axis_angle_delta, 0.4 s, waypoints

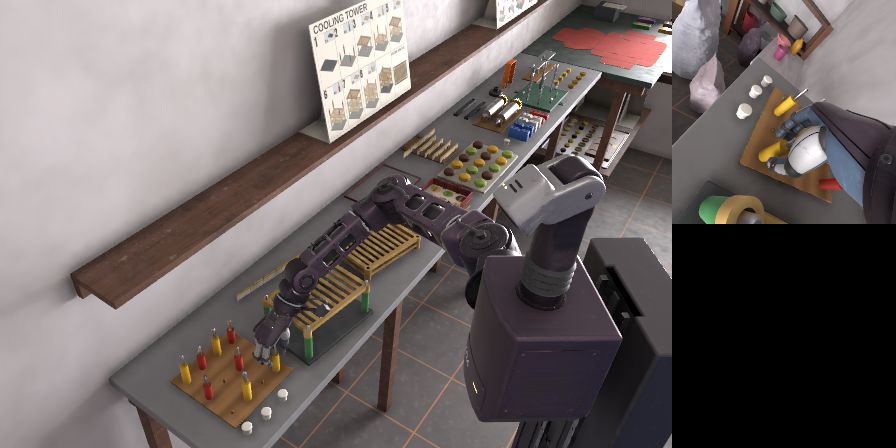R 469 -272 52, 0 0 -100, 73 68 0, 28, tips 13 19 104, 20 60 105, 5 60 105, -9 34 56, -18 33 50. Base. Camera 361 587 1090, -2 -79 -61, -100 3 1

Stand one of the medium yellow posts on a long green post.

position: 0.0 0.0 0.0; rotation: -0.28 0.23 0.93 0.1; gripper: 1.5; thumb: 0.0 0.7 0.0; index: 0.0 -0.7 0.0; middle: 0.0 -0.8 0.0; ring: 0.1 0.0 -0.1; little: 0.0 0.0 0.0
